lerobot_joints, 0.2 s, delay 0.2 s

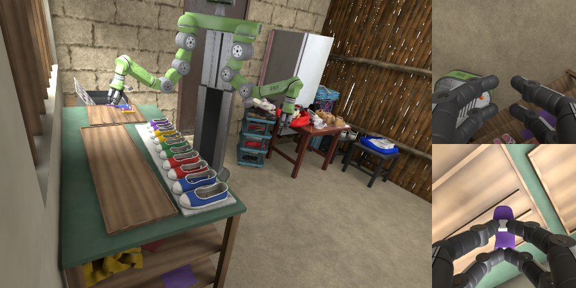R joints 32 10 21 94 125 138 77, 490 -464 906, 21 -18 -96, 94 32 15, 5, tips 19 -11 146, 18 10 145, -18 5 145, -18 -5 145. L joints 72 -22 77 62 111 158 -126, 200 563 930, 0 1 -100, 96 27 0, 12, tips 18 15 147, 18 -14 147, -18 -14 147, -18 14 147. Torso joints 713. Base. Camera 1630 598 1420, -86 -27 -44, -36 92 13
{"right_j1.pos": 31.7, "right_j2.pos": 9.6, "right_j3.pos": 20.9, "right_j4.pos": 93.5, "right_j5.pos": 125.0, "right_j6.pos": 137.8, "right_j7.pos": 76.8, "right_grip.pos": 4, "right_thumb_x.pos": 18.5, "right_thumb_y.pos": -11.3, "right_thumb_z.pos": 145.6, "right_index_x.pos": 18.4, "right_index_y.pos": 9.8, "right_index_z.pos": 145.2, "right_middle_x.pos": -18.4, "right_middle_y.pos": 5.2, "right_middle_z.pos": 145.4, "right_ring_x.pos": -18.4, "right_ring_y.pos": -5.2, "right_ring_z.pos": 145.4, "left_j1.pos": 71.9, "left_j2.pos": -22.1, "left_j3.pos": 77.1, "left_j4.pos": 61.8, "left_j5.pos": 110.8, "left_j6.pos": 158.4, "left_j7.pos": -125.6, "left_grip.pos": 10, "left_thumb_x.pos": 18.4, "left_thumb_y.pos": 14.6, "left_thumb_z.pos": 146.8, "left_index_x.pos": 18.4, "left_index_y.pos": -13.8, "left_index_z.pos": 146.6, "left_middle_x.pos": -18.4, "left_middle_y.pos": -14.2, "left_middle_z.pos": 146.7, "left_ring_x.pos": -18.4, "left_ring_y.pos": 14.3, "left_ring_z.pos": 146.7, "t1.pos": 713.0, "forward.pos": 0.0, "left.pos": 0.0, "turn_left.pos": 0.0}

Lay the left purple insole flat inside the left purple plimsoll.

{"right_j1.pos": 20.9, "right_j2.pos": -1.1, "right_j3.pos": 32.3, "right_j4.pos": 94.2, "right_j5.pos": 112.0, "right_j6.pos": 156.5, "right_j7.pos": 62.5, "right_grip.pos": 0, "right_thumb_x.pos": 18.5, "right_thumb_y.pos": 2.4, "right_thumb_z.pos": 139.2, "right_index_x.pos": 18.4, "right_index_y.pos": -9.8, "right_index_z.pos": 135.1, "right_middle_x.pos": -18.4, "right_middle_y.pos": -15.5, "right_middle_z.pos": 134.0, "right_ring_x.pos": -18.4, "right_ring_y.pos": 15.5, "right_ring_z.pos": 134.0, "left_j1.pos": 71.9, "left_j2.pos": -22.1, "left_j3.pos": 77.1, "left_j4.pos": 61.8, "left_j5.pos": 110.8, "left_j6.pos": 158.4, "left_j7.pos": -125.6, "left_grip.pos": 10, "left_thumb_x.pos": 18.4, "left_thumb_y.pos": 14.6, "left_thumb_z.pos": 146.8, "left_index_x.pos": 18.4, "left_index_y.pos": -14.1, "left_index_z.pos": 146.8, "left_middle_x.pos": -18.4, "left_middle_y.pos": -14.5, "left_middle_z.pos": 146.8, "left_ring_x.pos": -18.4, "left_ring_y.pos": 14.6, "left_ring_z.pos": 146.8, "t1.pos": 713.0, "forward.pos": 0.0, "left.pos": 0.0, "turn_left.pos": 0.0}
